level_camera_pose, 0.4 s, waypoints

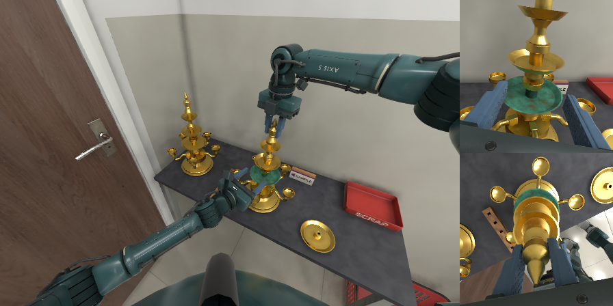R 138 310 466, 0 100 0, 72 0 -70, 29. L 82 457 400, 67 15 73, 72 10 -68, 70. Base. Camera 662, 0 65 76, 100 0 0
R535577367500600500572500430029 L521614350567515573572510432070 B500500500

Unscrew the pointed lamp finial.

R535577367501600500599499512000 L524620350555527579582500443070
